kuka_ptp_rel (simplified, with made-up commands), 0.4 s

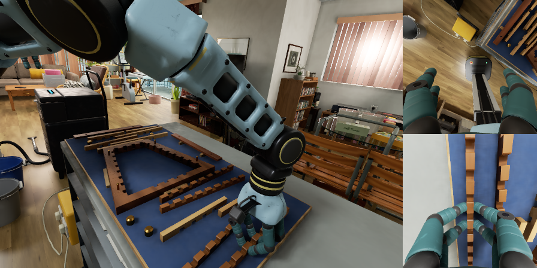R joints 47 111 -96 71 -55 54 69, 154 -720 33, 0 0 -100, 53 85 0, 6, tips 19 -10 130, 19 12 131, -19 11 130, -19 -11 130. L joints 119 47 -93 115 -65 98 -21, 385 143 308, 0 0 -100, 0 -100 0, 112, tips 19 66 131, 19 -66 131, -19 -66 131, -19 66 131. Torso joints 747. Base. Camera -172 -666 372, 91 21 -35, 25 -97 8

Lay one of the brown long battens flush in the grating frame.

R: PTP_REL {A1 0.29, A2 4.60, A3 5.55, A4 5.25, A5 -4.23, A6 4.51, A7 1.45}
R: GRIP(0.0)
L: PTP_REL {A1 -0.09, A2 0.05, A3 -0.07, A4 0.10, A5 -0.11, A6 -0.11, A7 0.01}
SET_torso({t1 1.0})
